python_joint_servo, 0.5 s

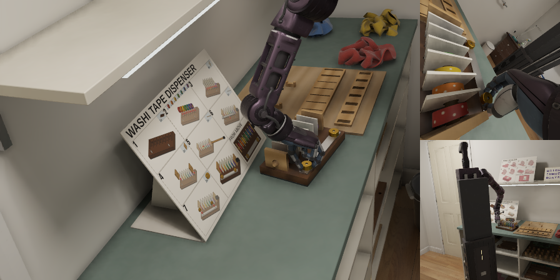R joints 36 49 -94 52 -73 70 13, 246 -363 43, -2 6 -100, -93 36 4, 17, tips 8 26 103, 21 54 105, 5 56 105, -9 35 47, -18 35 43. Torso joints 928. Base. Camera 847 486 785, -33 -78 -53, -87 47 -14
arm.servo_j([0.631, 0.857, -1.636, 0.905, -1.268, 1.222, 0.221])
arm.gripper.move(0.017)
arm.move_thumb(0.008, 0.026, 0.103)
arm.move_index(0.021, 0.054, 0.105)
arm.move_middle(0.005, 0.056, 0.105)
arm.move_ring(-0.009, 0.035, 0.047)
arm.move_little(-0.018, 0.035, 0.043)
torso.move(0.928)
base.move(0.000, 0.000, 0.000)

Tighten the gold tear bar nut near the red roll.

arm.servo_j([0.612, 0.866, -1.606, 0.889, -1.213, 1.215, 0.255])
arm.gripper.move(0.001)
arm.move_thumb(0.019, 0.055, 0.090)
arm.move_index(0.017, 0.039, 0.099)
arm.move_middle(0.004, 0.040, 0.098)
arm.move_ring(-0.008, 0.036, 0.047)
